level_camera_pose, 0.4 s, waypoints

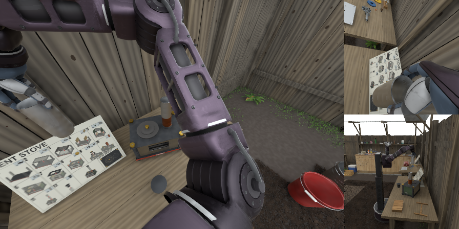R -344 197 216, 19 98 -1, -98 19 2, 49, tips 12 8 104, 20 70 105, 6 70 105, -9 36 47, -18 35 43. Base. Head -52 46. Camera 1434, 0 72 69, 100 0 0
R414549304519598499402519502049t500500500i500500500m500500500r500500500l500500500 B500500500 E500500

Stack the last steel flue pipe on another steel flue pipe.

R414549304519598499402519502035t501523496i499488499m500487497 B488429369
